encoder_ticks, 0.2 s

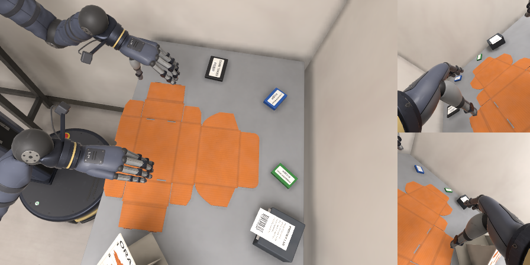R joints 28 26 -35 118 8 -78 37, 563 -118 1057, 30 4 -95, 94 13 31, 96, tips 15 -12 123, 21 106 124, 4 106 125, -13 107 122, -28 104 102. L joints 17 13 -14 119 8 -78 13, 564 162 1056, 30 -4 -95, -94 13 -31, 96, tips 15 12 123, 21 -106 124, 4 -106 125, -13 -107 122, -28 -104 102. Torso joints 822. Base. Camera 762 -294 1732, -5 41 -91, 98 18 2
2364,2342,1645,3396,2141,1164,2465,96,15,-12,123,21,106,124,4,106,125,-13,107,122,-28,104,102,2241,2198,1889,3407,2139,1162,2194,96,15,12,123,21,-106,124,4,-106,125,-13,-107,122,-28,-104,102,822,0,0,2048

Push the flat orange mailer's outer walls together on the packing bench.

2371,2341,1647,3399,2145,1155,2463,96,15,-12,123,21,106,124,4,106,125,-13,107,122,-28,104,102,2246,2198,1890,3414,2141,1151,2195,96,15,12,123,21,-106,124,4,-106,125,-13,-107,122,-28,-104,102,798,0,0,2048
